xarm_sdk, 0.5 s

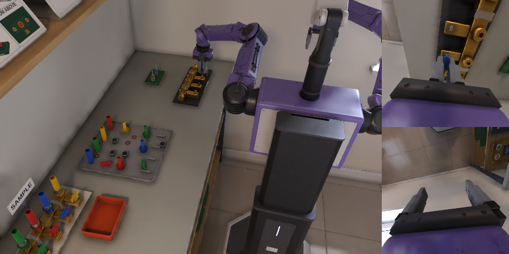R 544 -60 291, 0 0 -100, 0 100 0, 94. L 528 481 89, 0 0 -100, 2 100 0, 14. Base. Camera -910 156 1046, 71 19 -68, 26 -97 -1
right.set_servo_cartesian([543.9, -59.7, 291.2, 180.0, 0.0, 179.9])
right.set_gripper_position(850)
left.set_servo_cartesian([527.9, 480.9, 89.3, 179.9, -0.1, 178.6])
left.set_gripper_position(129)
base.move(0.0, 0.0, 0.0)

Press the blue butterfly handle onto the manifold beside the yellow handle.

right.set_servo_cartesian([544.0, -59.2, 291.1, 180.0, 0.0, 179.9])
left.set_servo_cartesian([527.8, 481.1, 67.2, 180.0, 0.0, 179.1])
left.set_gripper_position(0)
base.move(0.1, 0.0, 0.0)
